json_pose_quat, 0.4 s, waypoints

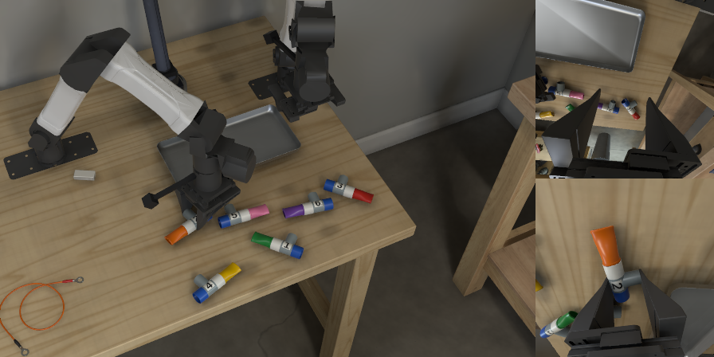R 360 -83 815, 2 -1 -100, -96 -28 -1, 46. L 276 192 975, -2 2 -100, 0 100 2, 75. Camera 1245 -395 2139, -54 30 -78, 44 90 4
{"right": {"position": [0.360, -0.083, 0.815], "rotation": [0.000, -0.800, 0.601, -0.011], "gripper": 0.046}, "left": {"position": [0.276, 0.192, 0.975], "rotation": [0.011, 0.000, -1.000, -0.012], "gripper": 0.075}}

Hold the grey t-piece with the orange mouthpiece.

{"right": {"position": [0.359, -0.083, 0.835], "rotation": [0.003, -0.772, 0.636, -0.003], "gripper": 0.041}}
